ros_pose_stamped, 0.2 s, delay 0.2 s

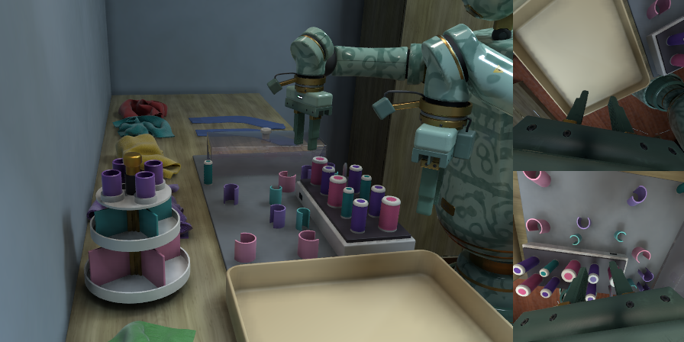R 488 -86 969, 0 1 -100, 40 -92 -1, 39. L 418 360 1021, 1 0 -100, -63 -77 0, 37. Base. Camera 797 1010 1331, -17 -92 -36, -99 16 4
right_pose: {position: {x: 0.4879, y: -0.0864, z: 0.9692}, orientation: {x: -0.979, y: -0.205, z: -0.001, w: 0.004}}
right_gripper: {position: 0.0394}
left_pose: {position: {x: 0.4184, y: 0.3600, z: 1.0213}, orientation: {x: -0.942, y: 0.337, z: -0.003, w: 0.001}}
left_gripper: {position: 0.0371}
base: {forward: 0.0000, left: 0.0000, turn_left: 0.000}

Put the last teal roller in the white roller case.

right_pose: {position: {x: 0.5554, y: -0.1569, z: 0.9784}, orientation: {x: -0.984, y: -0.176, z: -0.002, w: 0.000}}
right_gripper: {position: 0.0349}
left_pose: {position: {x: 0.4188, y: 0.3601, z: 1.0213}, orientation: {x: -0.942, y: 0.337, z: -0.003, w: 0.001}}
base: {forward: -0.0001, left: -0.0001, turn_left: 0.000}
